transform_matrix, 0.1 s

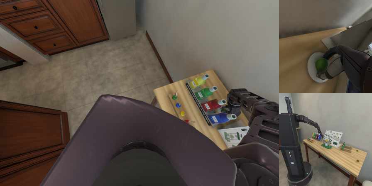R 443 -481 21, 0 0 -100, -47 -88 0, 50, tips 13 9 105, 20 72 105, 5 72 105, -8 33 55, -18 33 50. Base. Camera 98 20 682, 28 15 -95, 45 -89 0
matrix: 0.885 -0.466 -0.001 0.443 -0.466 -0.885 0.001 -0.481 -0.002 0.000 -1.000 0.021; gripper: 0.050; thumb: 0.013 0.009 0.105; index: 0.020 0.072 0.105; middle: 0.005 0.072 0.105; ring: -0.008 0.033 0.055; little: -0.018 0.033 0.050
base: 0.000 0.000 0.000

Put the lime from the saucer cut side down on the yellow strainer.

matrix: 0.885 -0.466 -0.001 0.443 -0.466 -0.885 0.000 -0.481 -0.001 0.001 -1.000 0.019; gripper: 0.052; thumb: 0.012 0.007 0.105; index: 0.019 0.071 0.105; middle: 0.005 0.071 0.105; little: -0.017 0.032 0.050
